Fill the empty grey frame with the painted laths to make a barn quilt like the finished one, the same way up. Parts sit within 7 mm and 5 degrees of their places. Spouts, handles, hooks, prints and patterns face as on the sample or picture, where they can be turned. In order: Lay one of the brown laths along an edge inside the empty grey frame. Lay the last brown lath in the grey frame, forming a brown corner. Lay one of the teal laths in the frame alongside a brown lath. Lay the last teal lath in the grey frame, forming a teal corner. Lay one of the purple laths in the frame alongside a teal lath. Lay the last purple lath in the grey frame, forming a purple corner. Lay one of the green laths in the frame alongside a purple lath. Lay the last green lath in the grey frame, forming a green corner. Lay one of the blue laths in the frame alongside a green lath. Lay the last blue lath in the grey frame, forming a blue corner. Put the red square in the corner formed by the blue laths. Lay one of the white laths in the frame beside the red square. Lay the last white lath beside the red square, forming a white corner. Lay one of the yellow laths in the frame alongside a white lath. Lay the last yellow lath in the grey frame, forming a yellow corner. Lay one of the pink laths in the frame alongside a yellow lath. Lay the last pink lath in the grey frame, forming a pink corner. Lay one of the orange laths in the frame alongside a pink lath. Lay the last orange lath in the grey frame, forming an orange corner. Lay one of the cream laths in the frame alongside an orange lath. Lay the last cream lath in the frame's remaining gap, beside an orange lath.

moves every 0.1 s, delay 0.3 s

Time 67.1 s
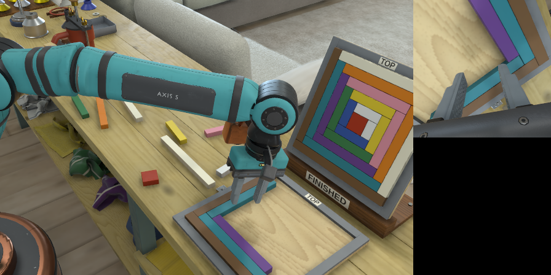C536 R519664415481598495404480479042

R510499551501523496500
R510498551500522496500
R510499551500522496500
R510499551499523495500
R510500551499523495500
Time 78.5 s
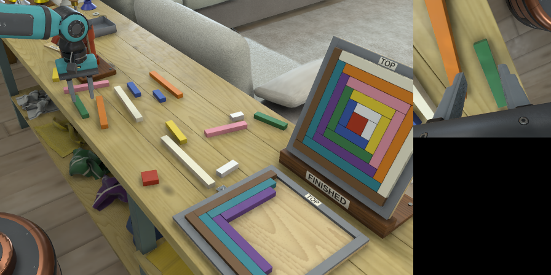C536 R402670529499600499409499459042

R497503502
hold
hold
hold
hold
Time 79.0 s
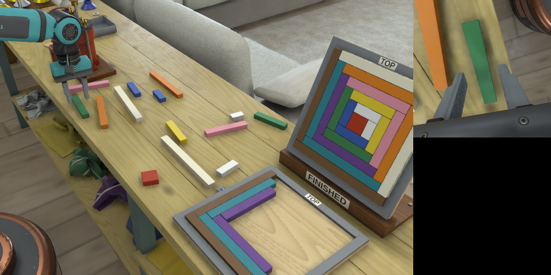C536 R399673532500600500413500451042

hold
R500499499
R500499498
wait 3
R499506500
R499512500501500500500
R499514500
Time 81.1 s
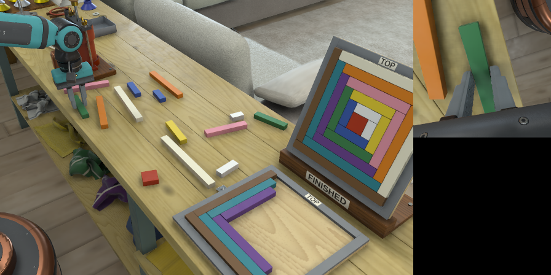C536 R399678532500600500412500452021

R500479499
R504471493500499501500
R511468486
R521472476499499501500
R529478467499499501500
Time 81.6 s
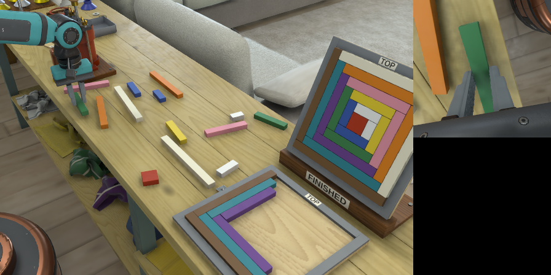C536 R399673532500600501413500451020

R537485459498499502500
R541490454498499502500
R544495451498499502500
R545498449498499502500
R545499449498499501500
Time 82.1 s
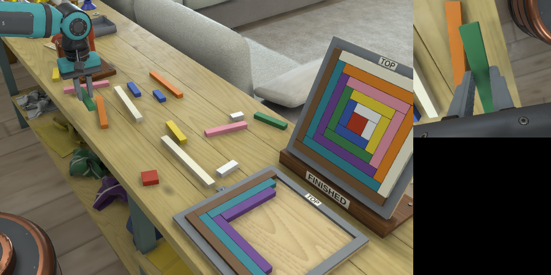C536 R412664518497600500414497450020

R545499449498499501500
R545499449498499501500
R545499449498499502500
R545500450498499502500
R545500450498499502500
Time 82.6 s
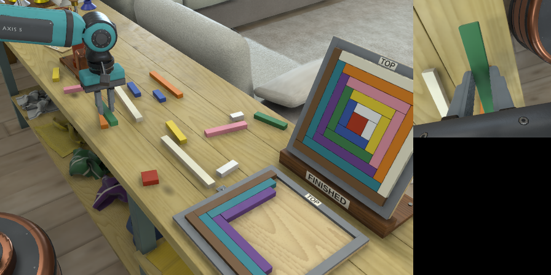C536 R430663499494600498414494449020

R545500450498499501500
R545499450497499501500
R545499450497499501500
R545499450498499502500
R545500450498499502500
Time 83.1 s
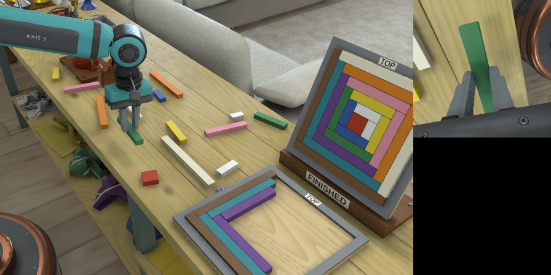C536 R452663475491600496415490448020

R545499450498498502500
R544499450
R545499450498499501500
R545499450498499501500
R545499451498499502500
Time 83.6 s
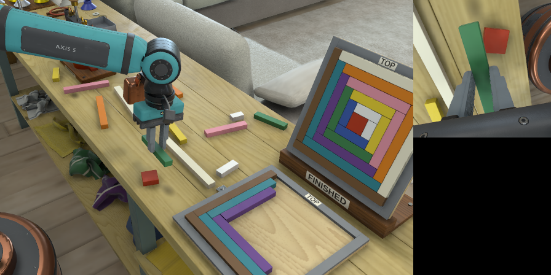C536 R471663453488599494417486446020

R544499451498499502500
R544499451497499502500
R544500451
R544501451498499501500
R544502450498499501500
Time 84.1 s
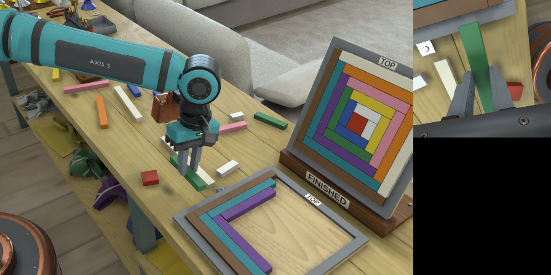C536 R491663432485598491418483445020

R544503451498498502500
R542504453
R538506457498499502500
R532507463498499501500
R525508471498499501500
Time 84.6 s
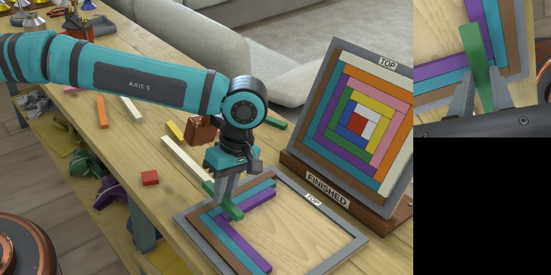C536 R511665410482598489420479444020

R517508480498499501500
R510507488
R505504495
R501501498
hold
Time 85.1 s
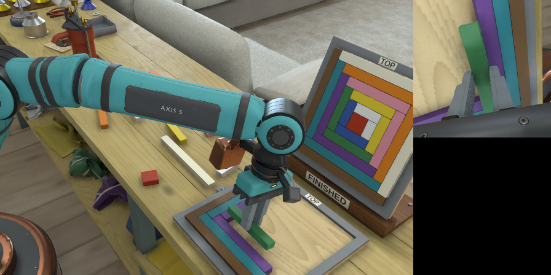C536 R521668398480597487421476444020

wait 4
R498498501
R498498502
hold
hold
hold
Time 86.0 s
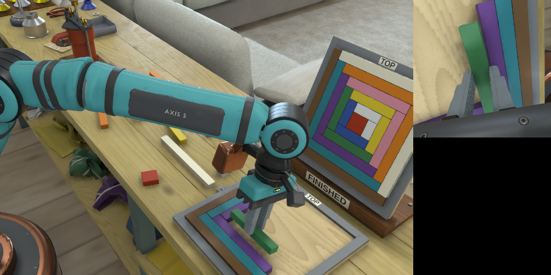C536 R522669397480597486421476444020

R498504500
R497510499500499500500
R496513499
R496512500
R495508501
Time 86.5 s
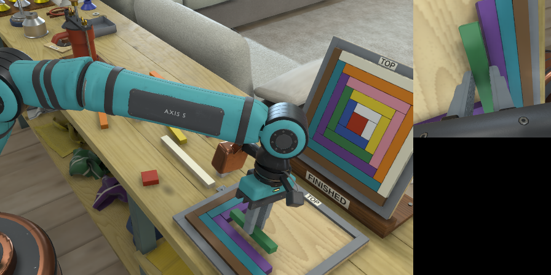C536 R522670398480597486421476444020

R496505501
hold
hold
hold
R498498501500500500522
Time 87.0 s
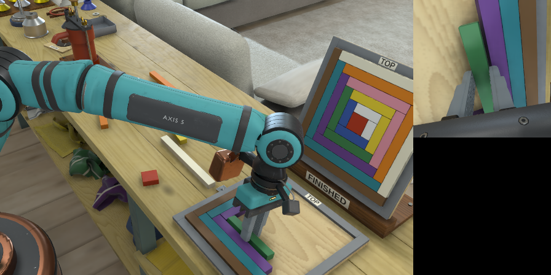C536 R521675398480597486422476443020

hold
hold
R499498500
R498498499
R494498497
R490498494
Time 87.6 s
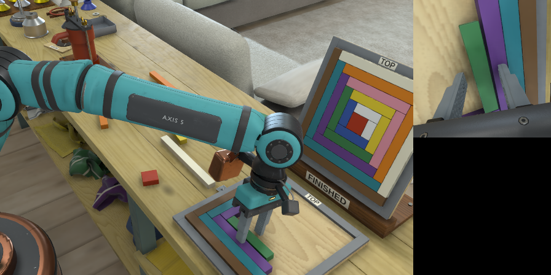C536 R521675398480597486422476443042

R491498495
R494498497
hold
hold
hold
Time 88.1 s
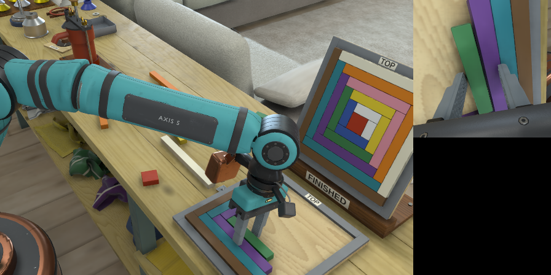C536 R518675396480597486422476443042

R501496501
R503494502
R503488503
R501483503
R499478509500499499500
R498477519501499498500
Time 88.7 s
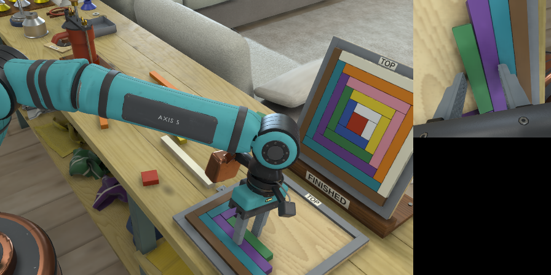C536 R519674396480597486422476443042

R497480534502498498500
R497484547502497497500
R498489558502496497500
R499492566502496497500
R500496569502496497500
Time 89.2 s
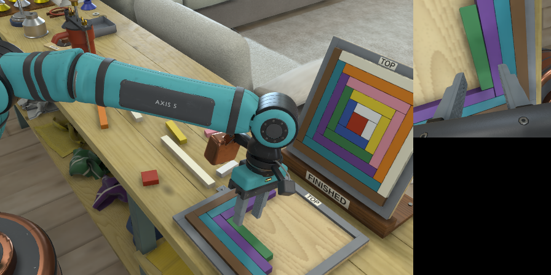C536 R519666406482598487422478441042

R503498570503496497500
R505498570503496497500
R507498570503496497500
R510499570503496497500
R513499569503496497500
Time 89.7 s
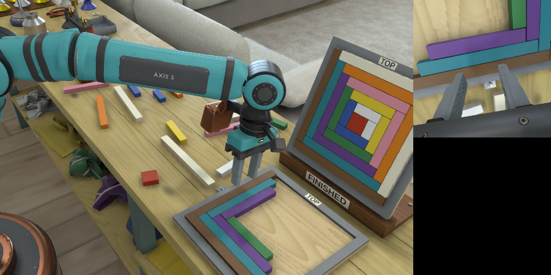C536 R520664432487599489425483436042

R516499569503496497500
R519499568503496497500
R521500567503496497500
R523501566503496497500
R525502566503496497500
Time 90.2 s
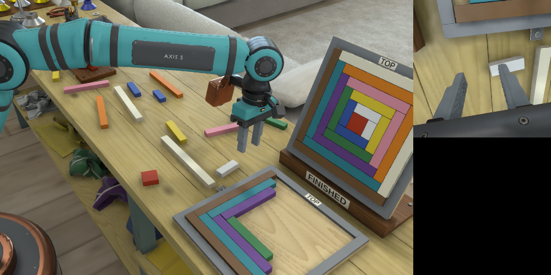C536 R526664465492599492429489431042

R526504565503495497500
R527507561503496497500
R526509556504496497500
R522512547504496497500
R518513538503496497500
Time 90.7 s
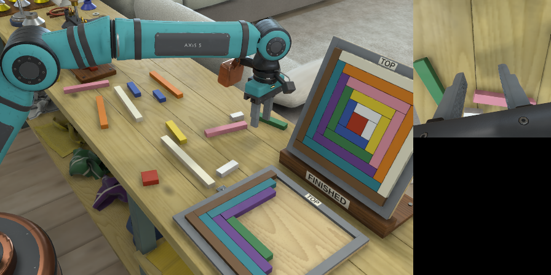C536 R536666491496600495433494426042

R512512526502497498500
R508510517502498498500
R503506508
hold
hold
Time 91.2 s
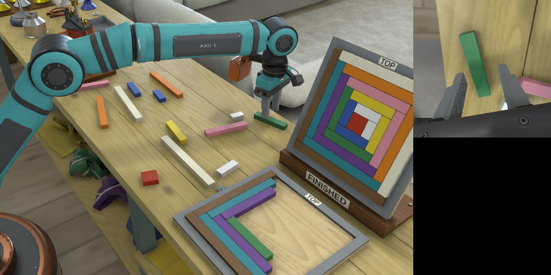C536 R545671509499600499436499423042

R499499500
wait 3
R499505500
R499512499
R499514499
R499511500
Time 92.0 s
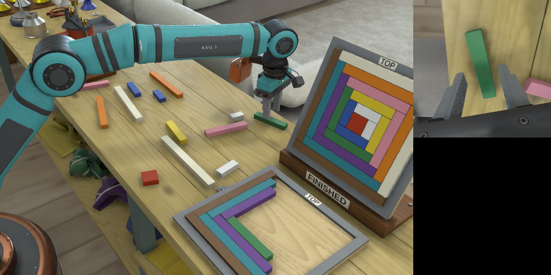C536 R546673510500600500437500423042

R498505500500499500500
hold
hold
hold
R499498501500500500460
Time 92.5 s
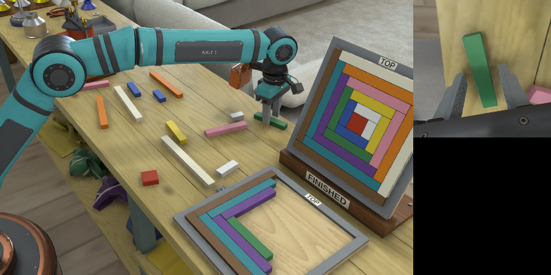C536 R546678510500600500437500422042

R499498501500500500460
R499498501500500500463
hold
R499497500
R499489500
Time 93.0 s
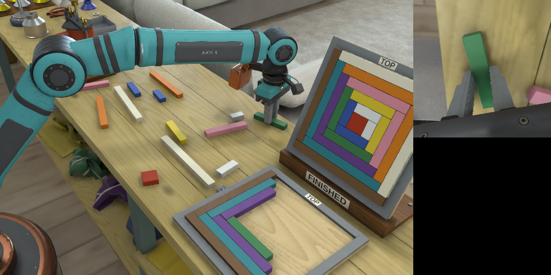C536 R546678510500600500437500422021

R498479499499501500500
R496470495499505500500
R492467489499509501500
R488471480499515502500
R483477471498520502500
R479484464497523502500
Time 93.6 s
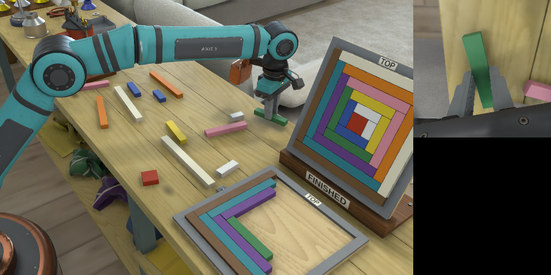C536 R545673509500600500436500423020

R477490460497523503500
R477494457498523503500
R478497456498523503500
R479498456498524503500
R480498455498524503500
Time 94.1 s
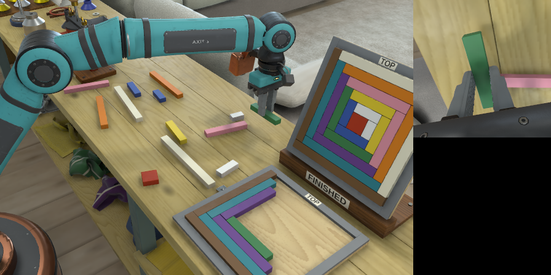C536 R539664497496600498417496444020

R482498455499524503500
R483498454499523504500
R484498454500523504500
R486498454500523504500
R488498453500524503500
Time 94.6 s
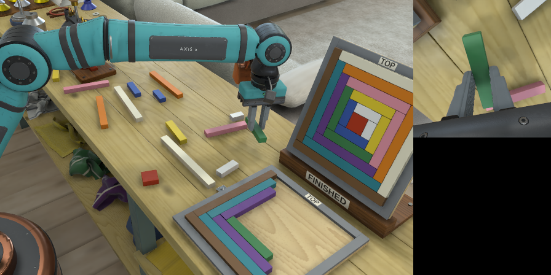C536 R530664477491600498403491477020

R490498453500523503500
R492498453500523503500
R494498453500523503500
R496499454500524503500
R499500454501523503500
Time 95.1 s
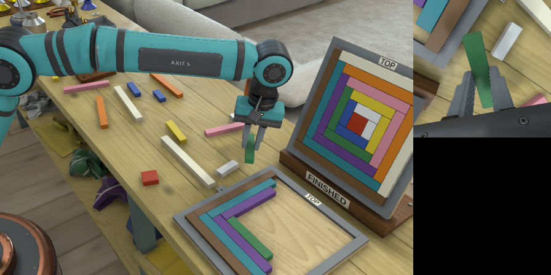C536 R525664457485599502402485512020

R501501453501523503500
R503502453502523503500
R504504456502524503500
R505505460502523503500
R504507466502523503500
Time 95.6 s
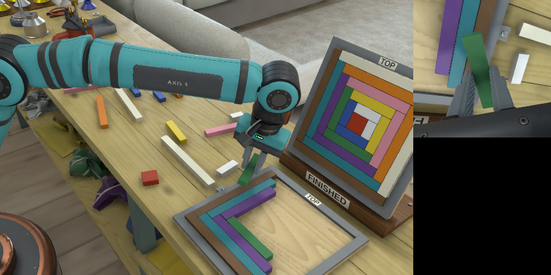C536 R524664434482598510415479548020

R503508473502521502500
R502508482501517502500
R501506489501512501500
R500504495500507500500
hold
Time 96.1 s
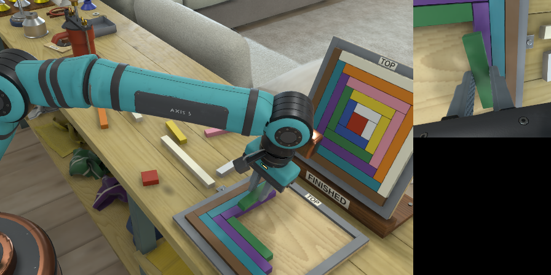C536 R527668419483597520437474573020

R499499500
hold
hold
R498504501499500499500
R498510501498500499500
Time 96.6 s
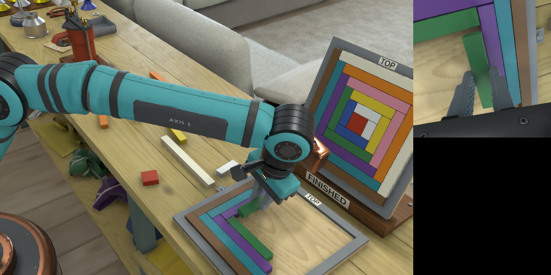C536 R527669417484596522444473578020

R497513501
R497512501
R495508501
R495504501
R497501501
hold
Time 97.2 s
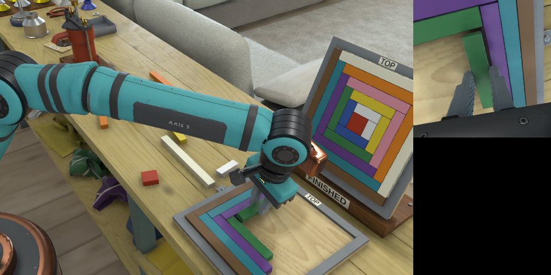C536 R527674417485597520443475579020

hold
hold
R499498500500500500522
hold
hold
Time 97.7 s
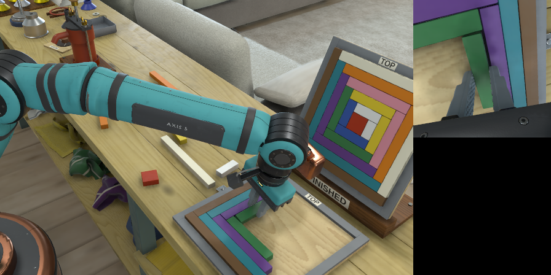C536 R526675417485597520443475579020

hold
R498499501
R495499505
R492498509
R493498509
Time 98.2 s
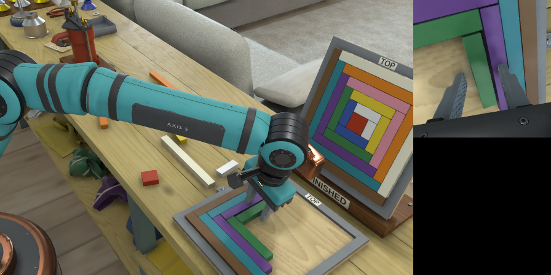C536 R526675417485597520443475579042

hold
hold
hold
hold
R500496498
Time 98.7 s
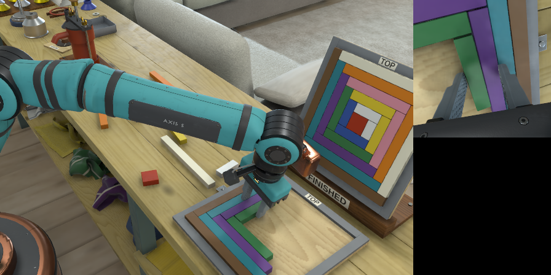C536 R524675419485597520443475579042

R501493496
R501488497
R500482500500501500500
R495478507500504499500
R490477515499507499500
R483480527498512499500
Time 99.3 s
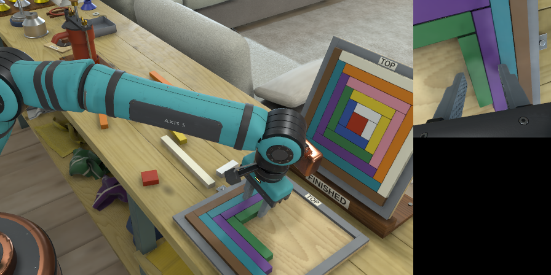C536 R525673418485597520443475579042

R477484537498515499500
R471489546498517499500
R467492552498517499500
R465495556497518499500
R465497557497518499500
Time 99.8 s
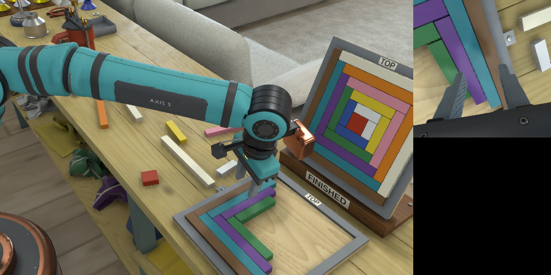C536 R518665430490597520458478588042

R465498556498518499500
R465498556498518499500
R465498556498518499500
R465498556498518499500
R465498556498517499500
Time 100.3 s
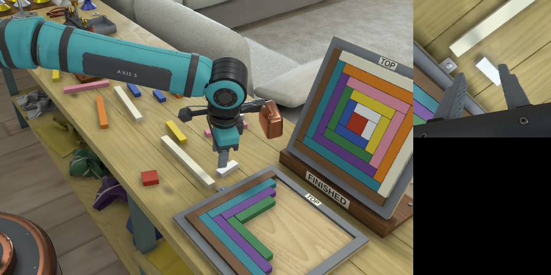C536 R503664454496598518483482597042

R465499555497517500500
R464499556497517500500
R464499556498518500500
R464498556498518500500
R465498556498518501500
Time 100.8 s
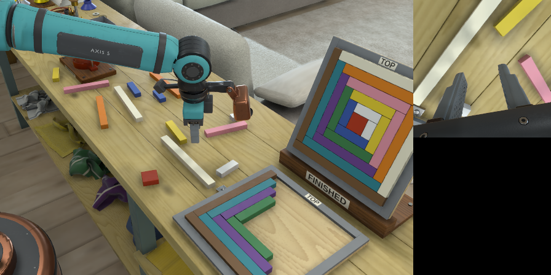C536 R490664476501599514506486599042

R464499556498518501500
R464498556498518501500
R464499555498517501500
R465498555498517501500
R464499555498517501500
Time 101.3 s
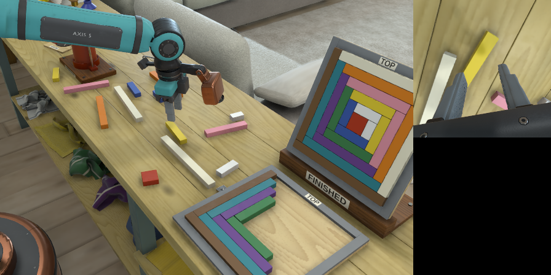C536 R473664503504599510536490593042

R464499556498518502500
R464500556499518502500
R464501555499518502500
R464503555499518502500
R464504555499518502500
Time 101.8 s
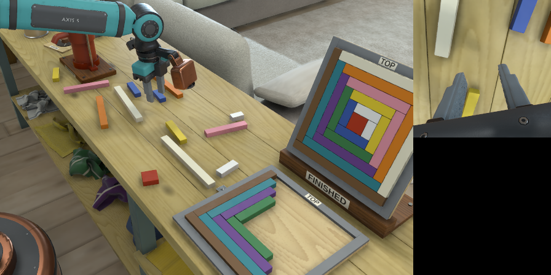C536 R459664524504600505557493582042

R466507553499518502500
R468509549499517502500
R473511541499517502500
R478513532499516503500
R485512522499513502500
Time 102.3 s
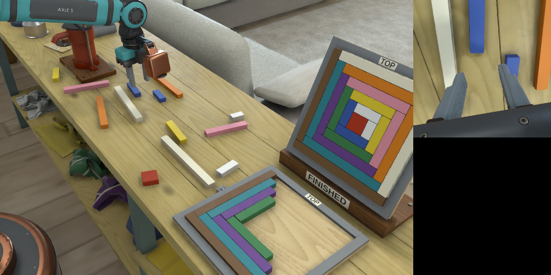C536 R444667548503600502577497564042

R491511513500509502500
R495507506500505501500
hold
hold
hold
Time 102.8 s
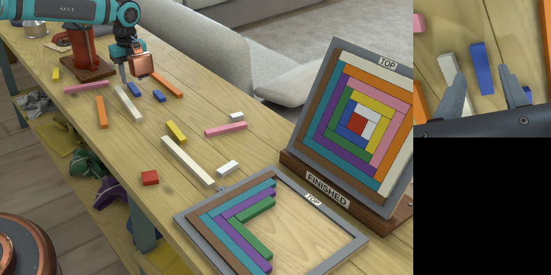C536 R437672560500600500588500547042

hold
hold
R501499498
hold
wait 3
R499505499501501500500
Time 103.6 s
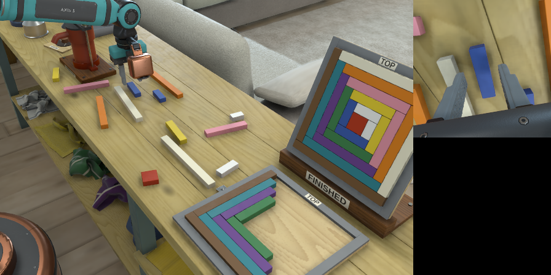C536 R437673560500600500589500546042

R499512499
R499514499
R499511499
R499505499
hold
hold
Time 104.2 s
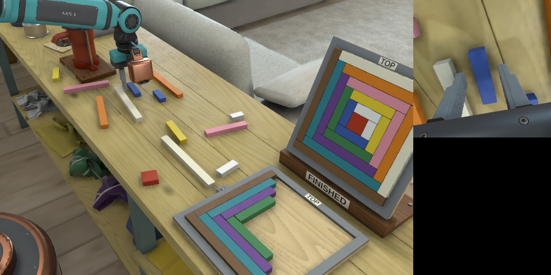C536 R437677560500600501589500545042

R500499499
hold
R500499499500500500460
R499499499500500500460
R499499499500500500469
hold
R500497499
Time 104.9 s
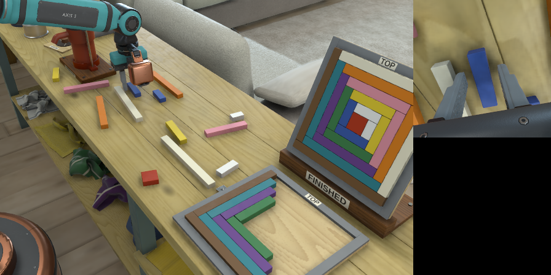C536 R437678560500600501589500545021

R500488499
R500478498
R503470492
R508468483500499501500
R516472470499499501500
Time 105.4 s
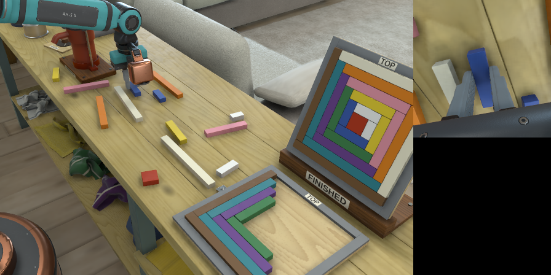C536 R437676560500600500589500545020

R523478459499499502500
R528485448498499502500
R532490442499498502500
R533494438498498502500
R534497437
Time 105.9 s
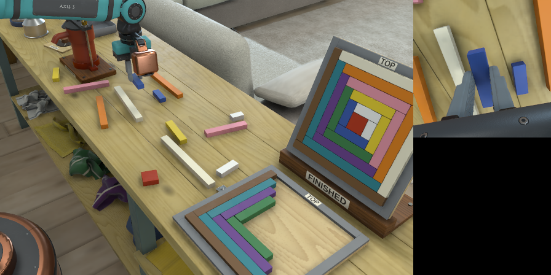C536 R443665550498600500589502546020

R534498437498499502500
R534499437498498502500
R535499437498498502500
R535499437498498501500
R534499437498498502500
